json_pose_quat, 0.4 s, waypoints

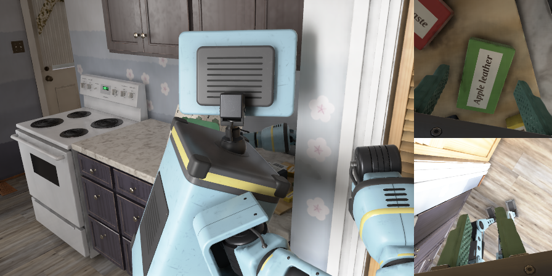R 323 -278 277, 21 20 -96, -17 -96 -24, 29. L 532 413 39, 1 -1 -100, -12 -99 1, 78. Base. Camera -158 -854 765, 19 92 -35, 98 -22 -3
{"right": {"position": [0.323, -0.278, 0.277], "rotation": [0.114, -0.984, 0.097, -0.098], "gripper": 0.029}, "left": {"position": [0.532, 0.413, 0.039], "rotation": [0.006, 0.998, -0.062, 0.005], "gripper": 0.078}, "base": [0.000, 0.000, 0.000]}

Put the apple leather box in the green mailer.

{"right": {"position": [0.324, -0.277, 0.277], "rotation": [0.114, -0.984, 0.097, -0.097]}, "left": {"position": [0.532, 0.412, 0.027], "rotation": [0.005, 0.998, -0.062, 0.007]}}
